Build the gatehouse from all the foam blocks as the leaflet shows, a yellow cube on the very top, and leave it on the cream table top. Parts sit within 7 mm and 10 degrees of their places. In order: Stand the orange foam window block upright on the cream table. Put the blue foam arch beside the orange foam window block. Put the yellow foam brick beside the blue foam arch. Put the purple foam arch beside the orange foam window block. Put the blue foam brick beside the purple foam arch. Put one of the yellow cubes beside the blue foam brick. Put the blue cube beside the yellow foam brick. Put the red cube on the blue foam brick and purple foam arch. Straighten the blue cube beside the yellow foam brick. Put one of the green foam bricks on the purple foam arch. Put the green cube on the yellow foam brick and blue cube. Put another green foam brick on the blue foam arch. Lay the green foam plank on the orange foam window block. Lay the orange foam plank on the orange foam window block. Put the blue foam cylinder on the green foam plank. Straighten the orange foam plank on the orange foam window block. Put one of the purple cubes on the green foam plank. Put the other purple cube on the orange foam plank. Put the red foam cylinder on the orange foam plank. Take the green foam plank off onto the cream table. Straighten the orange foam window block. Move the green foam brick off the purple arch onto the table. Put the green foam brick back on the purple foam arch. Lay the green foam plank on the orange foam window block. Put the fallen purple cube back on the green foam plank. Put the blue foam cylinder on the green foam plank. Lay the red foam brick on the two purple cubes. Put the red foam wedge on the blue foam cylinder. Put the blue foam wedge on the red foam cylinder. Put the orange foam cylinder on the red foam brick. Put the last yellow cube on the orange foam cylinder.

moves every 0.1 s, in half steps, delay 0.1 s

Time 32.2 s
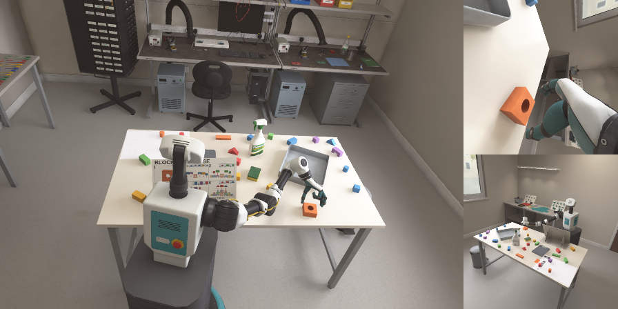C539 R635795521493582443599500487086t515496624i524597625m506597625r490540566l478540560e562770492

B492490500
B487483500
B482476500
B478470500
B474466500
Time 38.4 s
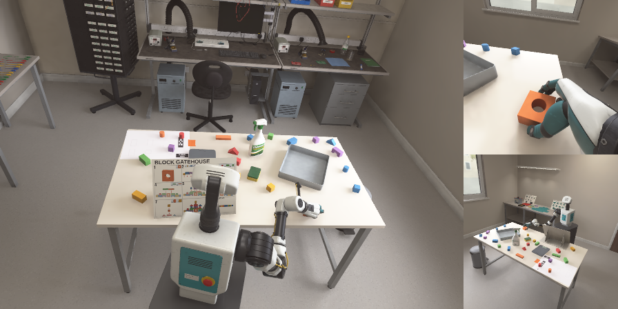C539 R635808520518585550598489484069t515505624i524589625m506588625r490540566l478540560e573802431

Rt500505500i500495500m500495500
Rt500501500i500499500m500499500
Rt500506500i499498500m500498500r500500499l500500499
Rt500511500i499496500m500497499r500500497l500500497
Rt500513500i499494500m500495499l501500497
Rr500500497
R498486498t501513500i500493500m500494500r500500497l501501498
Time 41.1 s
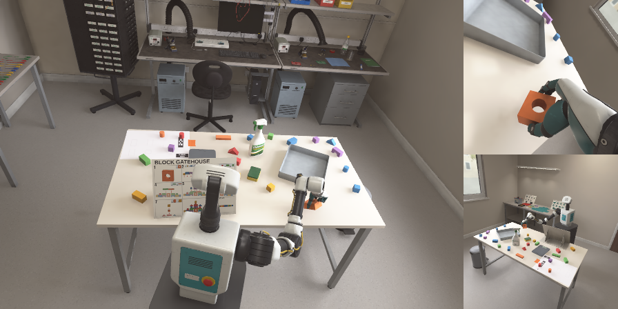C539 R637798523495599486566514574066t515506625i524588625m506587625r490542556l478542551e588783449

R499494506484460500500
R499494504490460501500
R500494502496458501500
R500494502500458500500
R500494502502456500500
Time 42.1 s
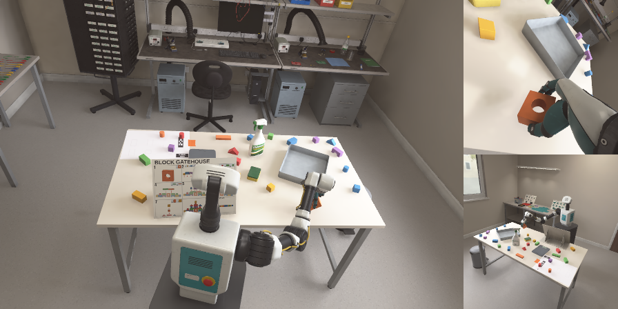C539 R638797525507598481506519598066t515506625i524588625m506587625r490542556l478542551e594776450

R500496500504456499500
R500496502502456500500
R500496502502456500500
R500494502502458500500
R500494500504458499500
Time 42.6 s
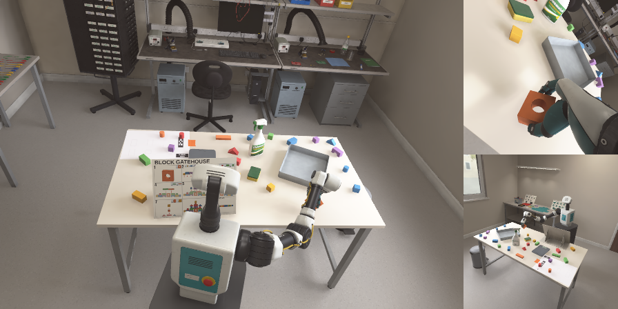C539 R639797526513598487470517594066t515506625i524588625m506587625r490542556l478542551e597771451

R498496500502456500500
R498496500502456500500
R498496502506458499500
R500496500514460496500
R500496498519464493500
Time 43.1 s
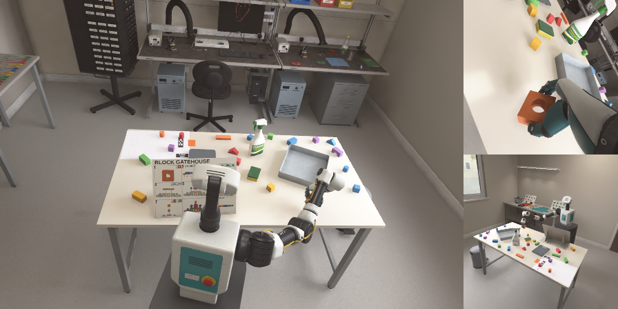C539 R639797527518598499437512577066t515506625i524588625m506587625r490542556l478542551e598766454

R499496496525466492500
R499496496527468492500
R499498496529468494500
R501498496529468492500
R501496496529468492500
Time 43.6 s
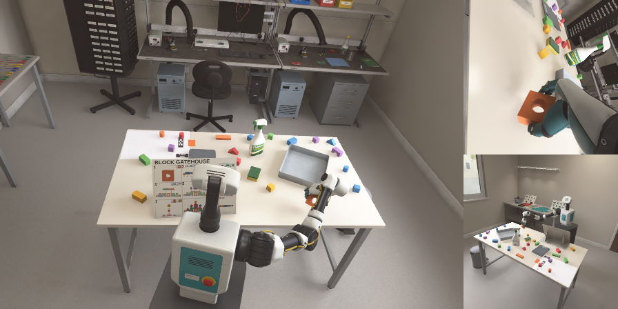C539 R640797528521594526419502559066t515506625i524588625m506587625r490542556l478542551e603770445

R499496496529466492500
R502498498529466494500
R502498498529468494500
R502500498529468492500
R502500498529468492500
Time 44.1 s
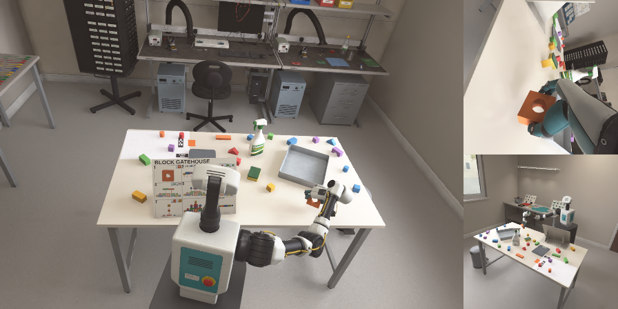C539 R641797529517585550407496537066t515506625i524588625m506587625r490542556l478542551e606770438

R502498498529468492500
R502498498529468494500
R504498497529468492500
R504500497529468492500
R504500497527470492500
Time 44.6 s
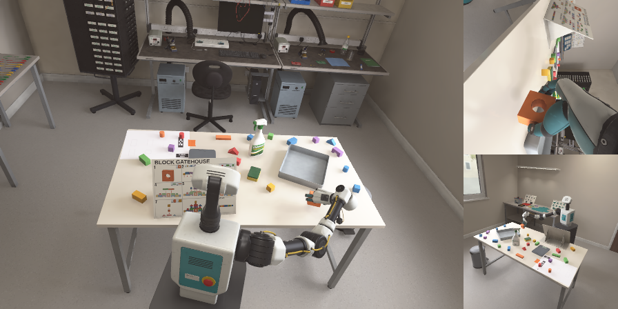C539 R642797530504567574400497508066t515506625i524588625m506587625r490542556l478542551e608766438

R500498500525474492500
R500498500519478493500
R498496498514486496500
hold
hold
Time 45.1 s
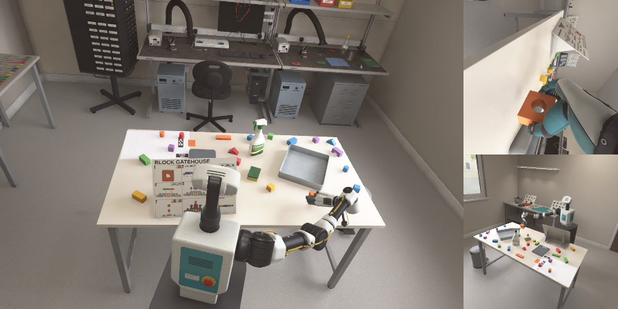C539 R642797530496558582400500495066t515506625i524588625m506587625r490542556l478542551e608761443

hold
hold
R495496497
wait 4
R493494495
hold
hold
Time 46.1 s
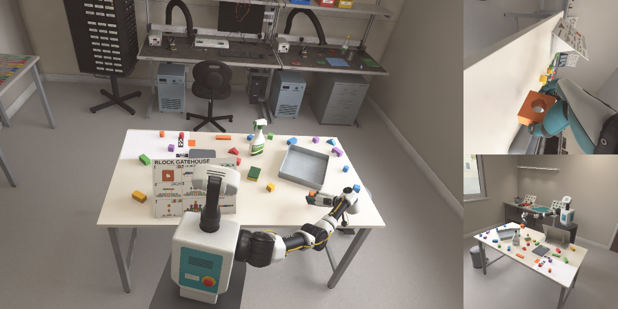C539 R642797530496558581400500495066t515506625i524588625m506587625r490542556l478542551e608762442

hold
hold
R499510492502498500500
R500524488
R500530488
R499526490502500500500
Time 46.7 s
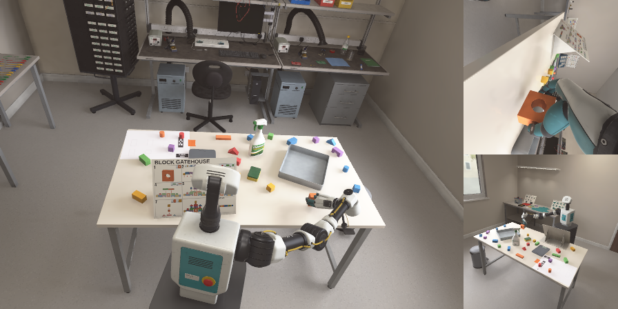C539 R643801529495557582400500494066t515506625i524588625m506587625r490542556l478542551e608761443

R495518495
R493512495
hold
hold
hold
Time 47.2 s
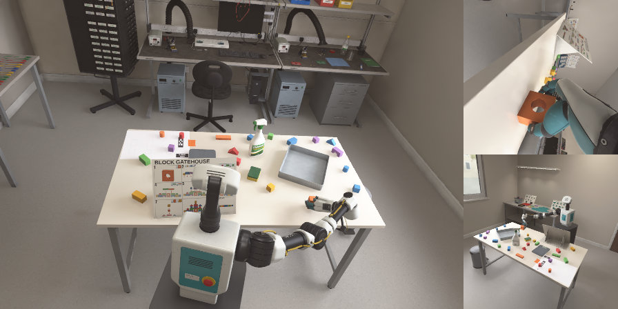C539 R643804528495557582400500494066t515506625i524587625m506587625r490542556l478542551e608761444

Rt500510500i500495500m500496500r500501500
Rt500503500i500498500m500499500r500501500
R495496497t500499500i500501500m500501500r500499500
Rt500497500i500503500m500503500r500499500
Rt500495500i500505500m500505500
Rt500490500i500509500m500510500r500499504l500498504
Rt500493500m500508500l500499503
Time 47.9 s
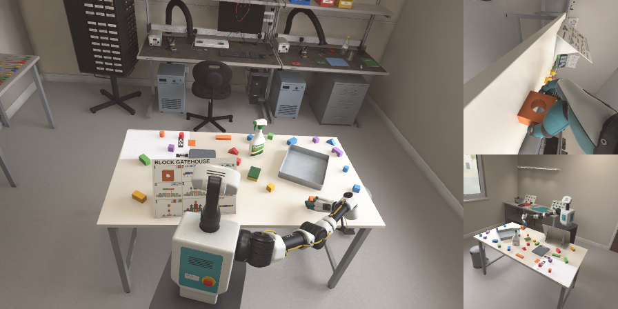C539 R643805528495557582400500494079t515500625i524593625m506593625r490541557l478541551e608761444

Ri500504500r500499507l501498506
R495492497m500501500l501500503
R495480497r500500504l500500503
R495464497r500500502l500500502
R494442497498504500500r500500502
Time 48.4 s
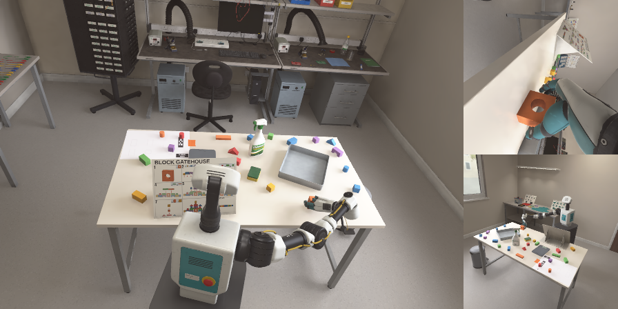C539 R643802529495557582400500494087t515496624i524598625m506598625r490540564l478540557e608762443

R492424499496508503500
R489404506491516505500l501500501
R486390514487522508500
R484382518485526508500
R483382521485528510500l500499501
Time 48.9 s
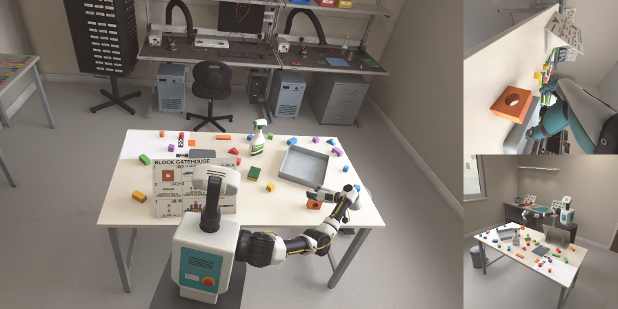C539 R642783530502562578400497506087t515496624i524598625m506598625r490540566l479540559e611762437

R483382523485528510500
R483382525483528510500
R483382525483528508500
R483382523483528508500
R485382522485528508500
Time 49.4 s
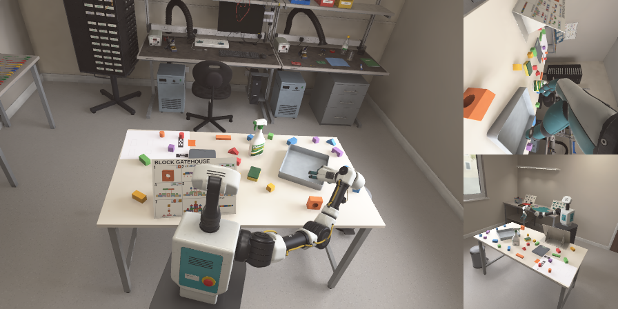C539 R639757536514573567405492529087t515496624i524598625m506598625r490540566l478539560e609754447

R485384520485526508500
R486398518487524508500
R488418514489518506500
R493452507492512503500
hold
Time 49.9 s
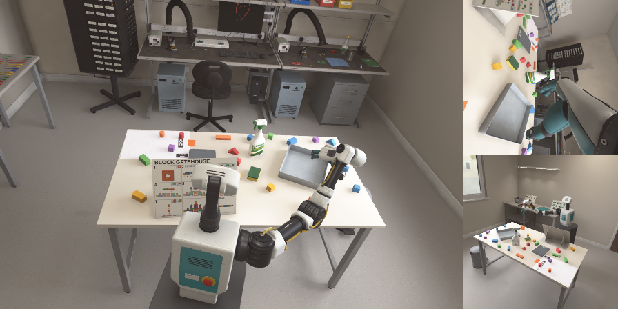C539 R637734540520581555412490547087t515496624i524598625m506598625r490540566l478539560e603739460

hold
R498496498
hold
hold
B500501500
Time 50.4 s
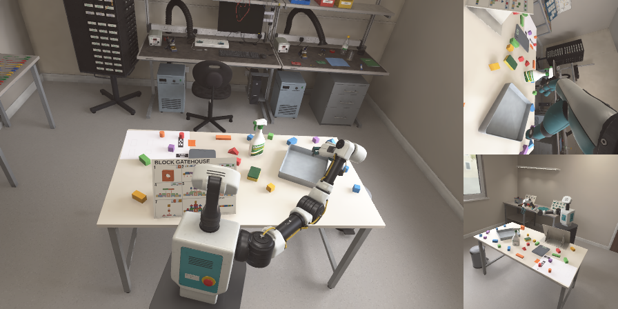C539 R637733541521581554413490549087t515496624i524598625m506598625r490540566l478539560e602739461

B499505500
B498510501
B496516502
B495522502
B494528502
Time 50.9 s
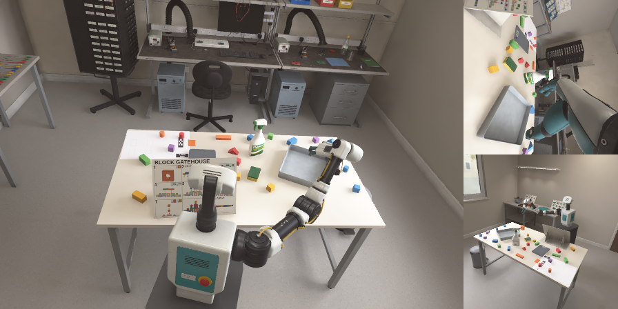C539 R630733541521581554413490548087t515496624i524598625m506598625r490540566l478539560e596739461

B493533502
B492538503
B491542504
B490547504
B489551504
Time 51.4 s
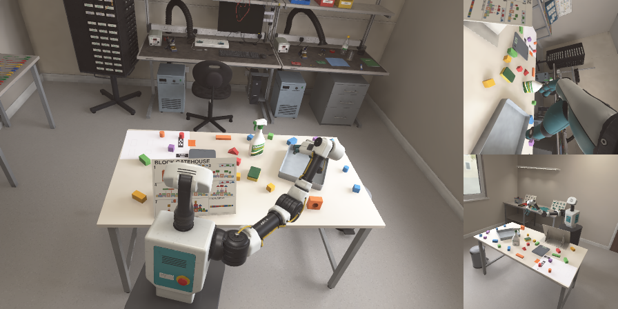C539 R605733543520581555412490547087t515496624i524598625m506598625r490540566l478539560e574739462

B488556504
B487559505
B486564505
B486566506
B485569506
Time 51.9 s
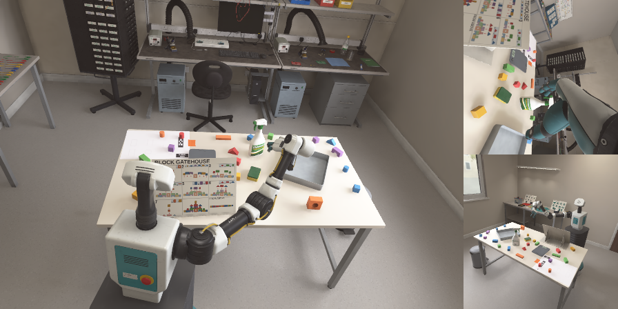C539 R573733544519581555412490546087t515496624i524598625m506598625r490540566l478539560e541739463

B485571506
B484572506
B484573506
B484575506
B484575506
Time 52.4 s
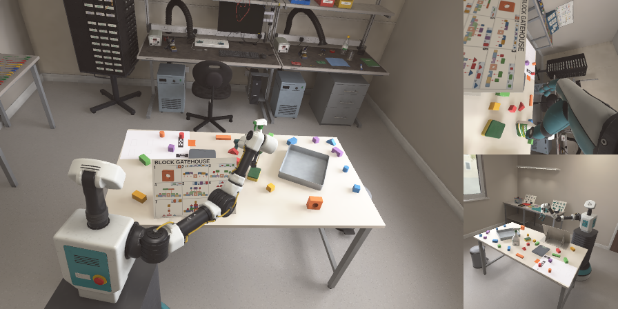C539 R531733545518581555411490544087t515496624i524598625m506598625r490540566l478539560e501739463

B483576506
B483575506
B484575506
B484574506
B484572506
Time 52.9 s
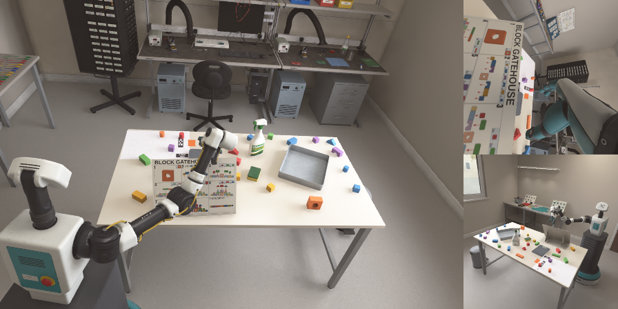C539 R484733546517581556410490542087t515496624i524598625m506598625r490540566l478539560e460739463

B484570506
B486566506
B486565505
B487561505
B487558505
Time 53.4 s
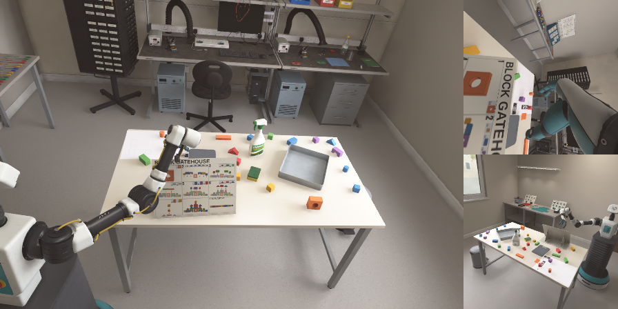C539 R446733545515581556409490540087t515496624i524598625m506598625r490540566l478539560e423739462

B488554505
B490549504
B491545503
B491540503
B492535503
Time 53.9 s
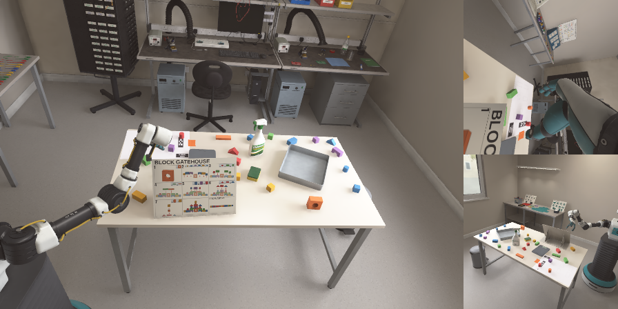C539 R419733544515581556408490538087t515496624i524598625m506598625r490540566l478539560e396739461

B494530503
B495525502
B496519502
B497513501
B498507500
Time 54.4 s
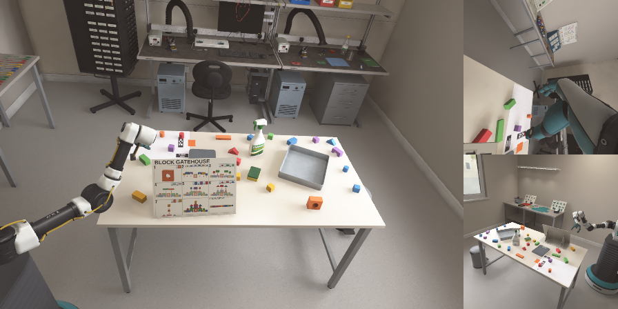C539 R408733544515581556408490538087t515496624i524598625m506598625r490540566l478539560e384739460

hold
hold
hold
hold
hold
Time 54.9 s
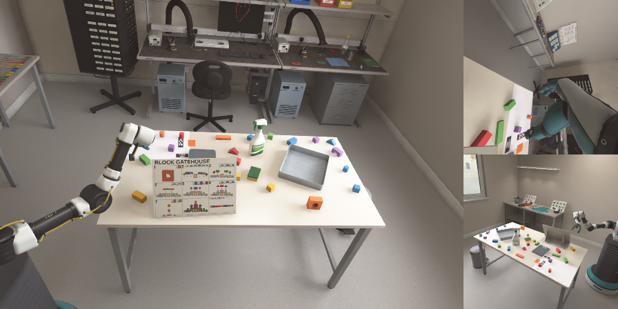C539 R408733543514581556408490538087t515496624i524598625m506598625r490540566l478539560e383739460

hold
hold
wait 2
B502502499
B504504498
B507506497
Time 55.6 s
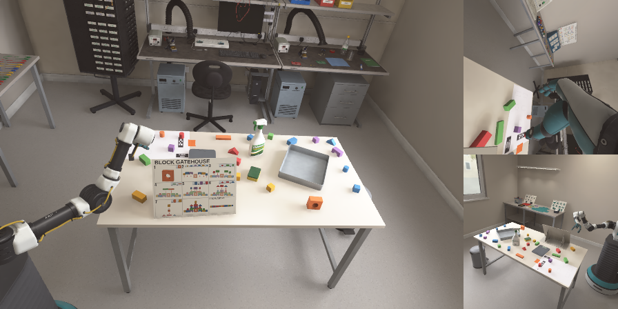C539 R407733544515581556408490538087t515496624i524598625m506598625r490540566l478539560e382739460

B510509496
B512511494
B514513493
B517516492
B520519491
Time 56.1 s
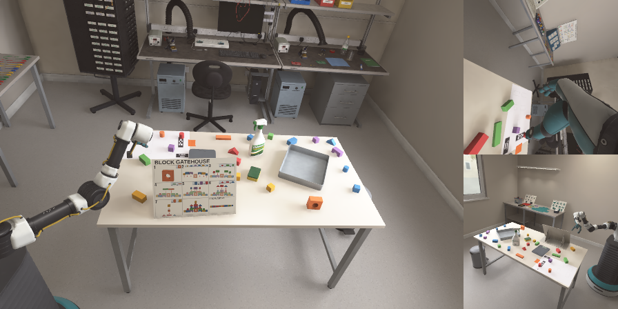C539 R405733549516581556409490541087t515496624i524598625m506598625r490540566l478539560e378739465

B522520490
B525522489
B527524488
B529527487
B531528486
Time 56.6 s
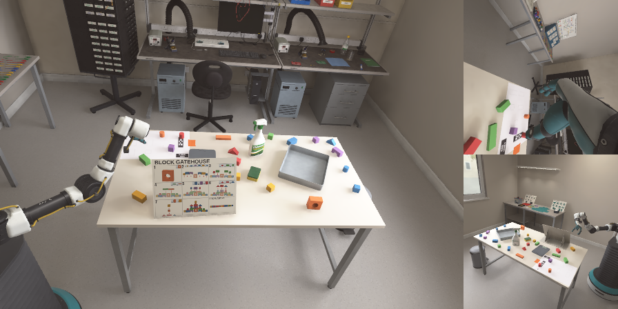C539 R401733559518581555411490544087t515496624i524598625m506598625r490540566l478539560e371739476

B534530484
B536532483
B537534483
B539536482
B542537481
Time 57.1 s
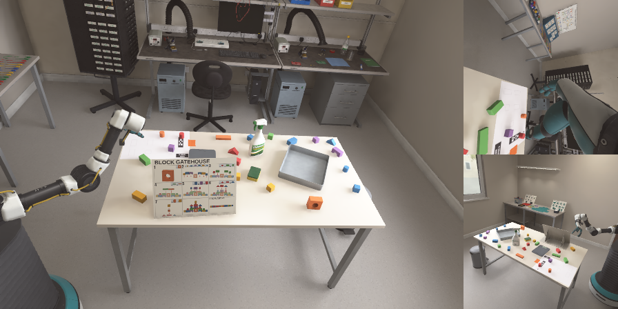C539 R396733572522581554414490550087t515496624i524598625m506598625r490540566l478539560e361739491

B544539480
R496498501 B545540480
B546541479
B547542479
B549544478
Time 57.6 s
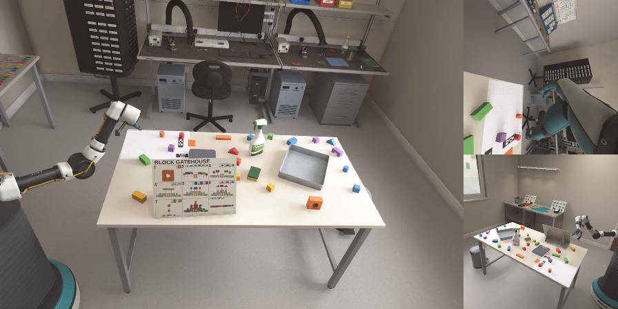C539 R391733587525581552417490556087t515496624i524598625m506598625r490540566l478539560e350739510

B550545477
B551545477
B552546477
B553546476
B553547475
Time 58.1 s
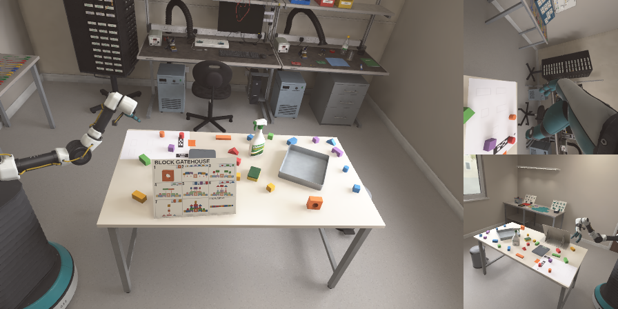C539 R387733607530581550422490562087t515496624i524598625m506598625r490540566l478539560e340739533

B554548475
B554549476
B554548476
B555548475
B555548475
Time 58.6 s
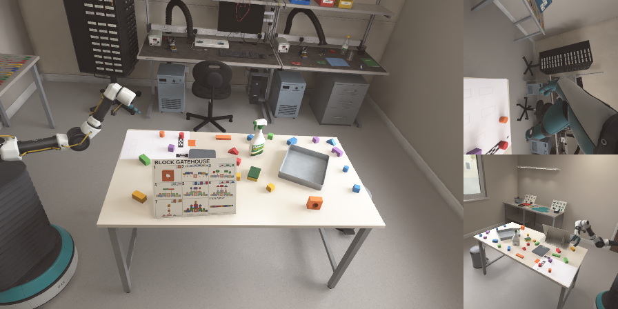C539 R384733629535581547429490570087t515496624i524598625m506598625r490540566l478539560e331739559

B554548476
B554549475
B554548475
B553547476
B552546477
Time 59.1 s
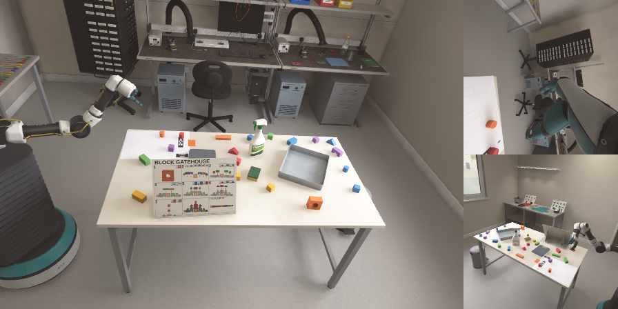C539 R383733651539581543435490576087t515496624i524598625m506598625r490540566l478539560e324739584

B551545477
B551545477
B550544477
B549544478
B547543478
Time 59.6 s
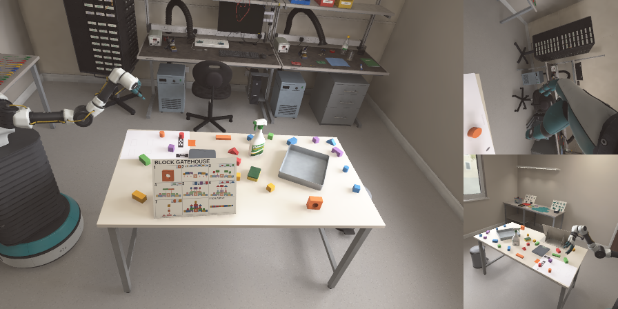C539 R384733670542581540442490581087t515496624i524598625m506598625r490540566l478539560e320739609

B546541479
B544539480
B543538481
B541537481
B539535482
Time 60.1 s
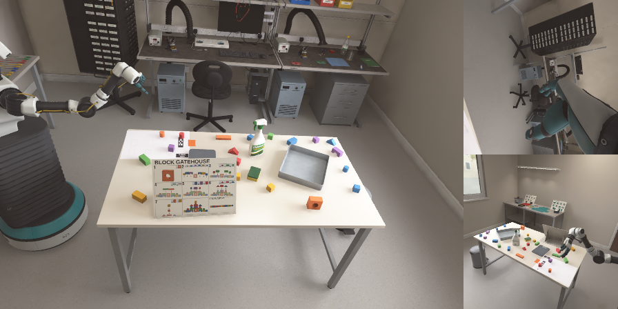C539 R387733686545581537448490585087t515496624i524598625m506598625r490540566l478539560e318739631

B537533483
B535532484
B534530485
B531528486
B529526487
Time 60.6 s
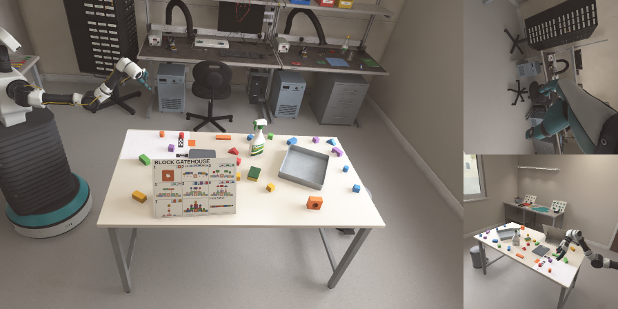C539 R389733698547581535452490587087t515496624i524598625m506598625r490540566l478539560e317739648

B526524488
B524522488
B522520490
B520518491
B517515492
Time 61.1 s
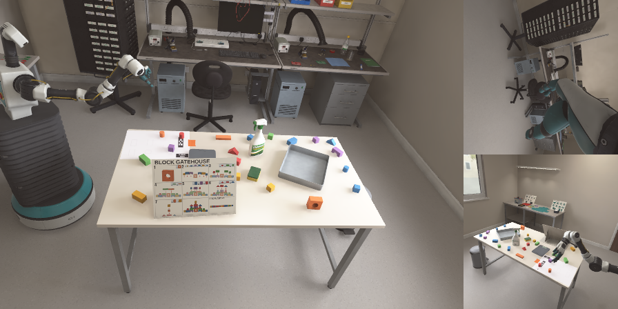C539 R391733708548581533456490589087t515496624i524598625m506598625r490540566l478539560e317739660

B514513493
B511510495
B509508496
B506506497
B504504498
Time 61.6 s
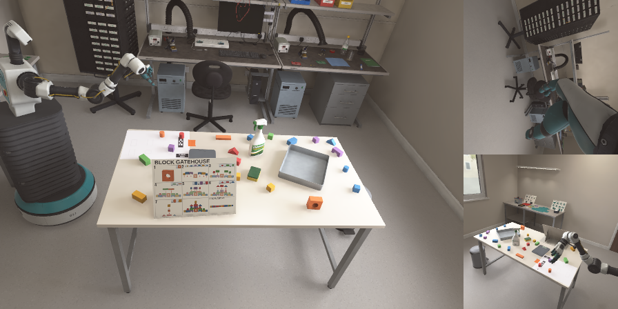C539 R392733711548581532457490590087t515496624i524598625m506598625r490540566l478539560e318739665

hold
hold
hold
hold
B502500499
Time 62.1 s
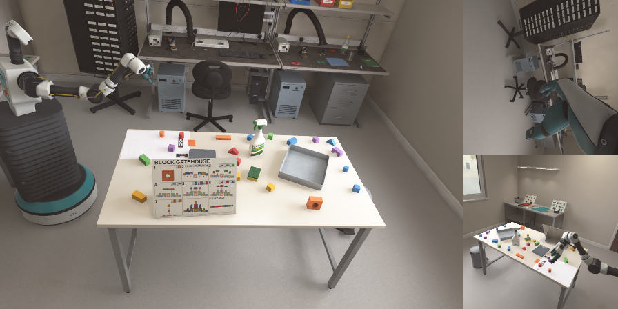C539 R392733711549581532458490590087t515496624i524598625m506598625r490540566l478539560e318739666

B505500498
B507500496
B510500495
B513500494
B516500493
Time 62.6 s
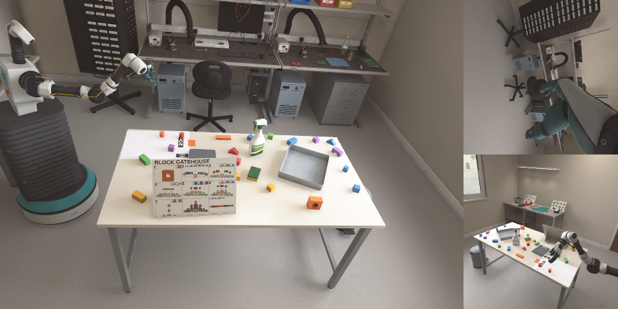C539 R396733711549581531459490591087t515496624i524598625m506598625r490540566l478539560e321739667

B519500491
B521501490
B523501489
B526500487
B529500486
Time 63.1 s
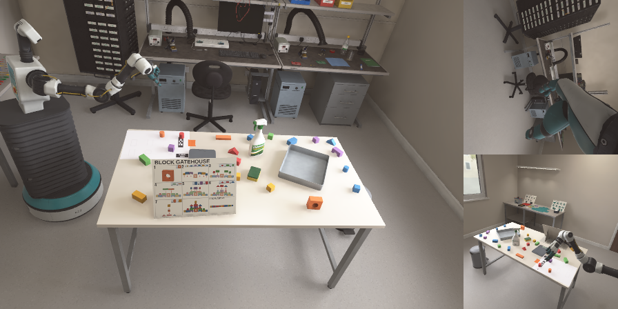C539 R405733711550581529462490592087t515496624i524598625m506598625r490540566l478539560e328739670

B532500485
B533500484
B535500483
B538500482
B540500481
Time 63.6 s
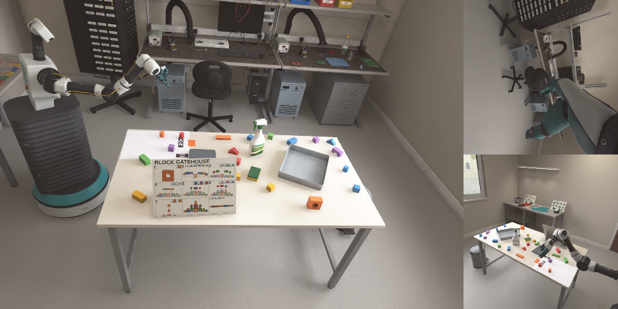C539 R421733711552581526468490594087t515496624i524598625m506598625r490540566l478539560e340739674

B542500480
B543500479
B544500478
B547500477
B548499477
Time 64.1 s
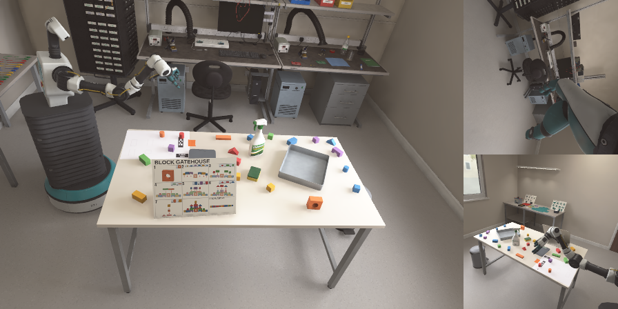C539 R438733708554581522475490596087t515496624i524598625m506598625r490540566l478539560e357739678

B549499477
B550500476
B551500475
B551500475
B552500475
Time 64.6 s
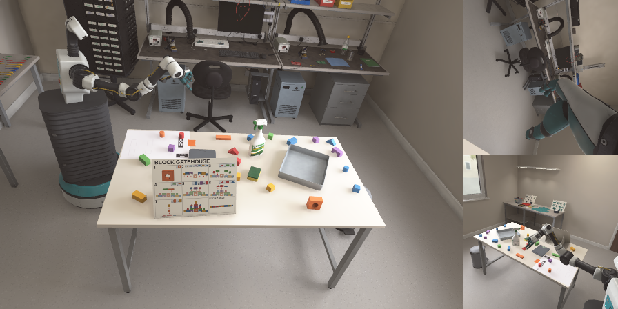C539 R459733704556581517484490598087t515496624i524598625m506598625r490540566l478539560e376739681

B553500475
B554499474
B553499474
B553500475
B553500475
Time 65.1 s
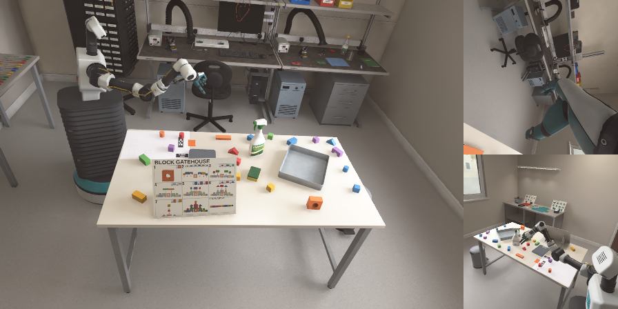C539 R482733697557581512493490599087t515496624i524598625m506598625r490540566l478539560e396739682

B552500475
B553499474
B552499475
B551500476
B550500476
